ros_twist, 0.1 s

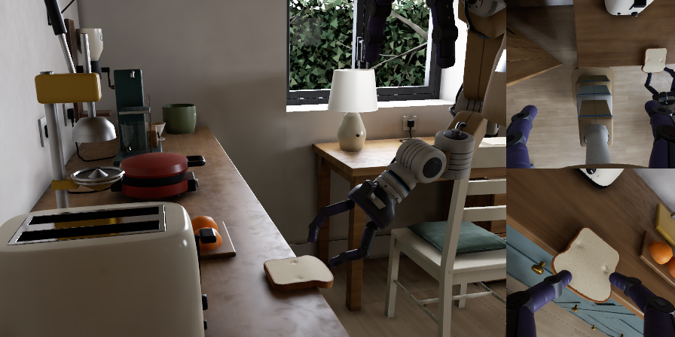R 317 -280 51, 75 -1 -66, 39 -80 46, 45, tips 0 -31 146, 0 30 146. L 347 13 404, 0 0 -100, 0 -100 0, 126, tips 0 75 146, 0 -74 147. Camera 599 473 412, -19 -95 -25, -98 20 -2

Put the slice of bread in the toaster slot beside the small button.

right_twist: {linear: {x: -0.035, y: -0.006, z: -0.017}, angular: {x: -0.53, y: -0.42, z: 1.03}}
right_gripper: {position: 0.045}
right_thumb: {thumb_x: 0.000, thumb_y: 0.000, thumb_z: 0.000}
right_index: {index_x: 0.000, index_y: 0.000, index_z: 0.000}
left_twist: {linear: {x: 0.000, y: 0.000, z: 0.000}, angular: {x: 0.00, y: 0.00, z: 0.00}}
left_gripper: {position: 0.126}
left_thumb: {thumb_x: 0.000, thumb_y: 0.000, thumb_z: 0.000}
left_index: {index_x: 0.000, index_y: 0.000, index_z: 0.000}
